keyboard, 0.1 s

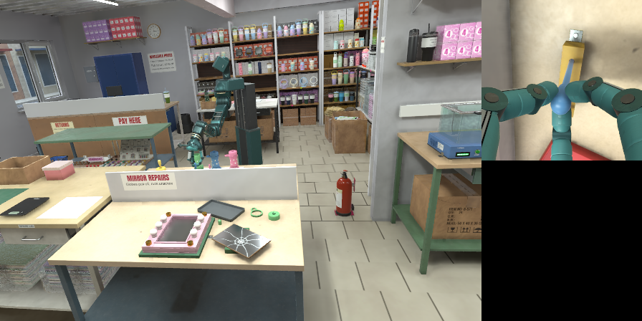R -345 647 1751, -9 99 -13, 53 16 83, 10, tips 0 -13 150, 11 6 150, -12 7 150. Base. Camera 827, -3 35 94, 100 9 0

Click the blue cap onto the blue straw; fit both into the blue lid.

> f1 z28 thumb 1 3 -3 index 1 -4 -2 middle -1 -1 3
